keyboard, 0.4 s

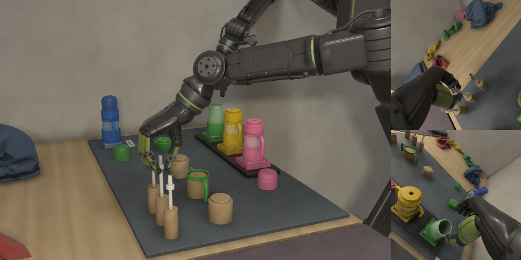R 51 302 1435, -1 100 0, -86 -1 -52, 64, tips 15 7 125, 21 87 126, 4 86 126, -12 87 122, -27 85 110. L -72 330 880, -1 100 1, 100 1 2, 7, tips 15 -35 124, 22 -59 125, 4 -56 125, -13 -51 122, -27 -54 109. Base. Camera 470, 0 28 96, 100 1 0

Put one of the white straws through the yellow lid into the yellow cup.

R> a87 f16 w1 i1 q4 x3 thumb 0 1 0 index 0 -1 0 middle 0 -2 0 L> d5 r79 w10 e2 x7
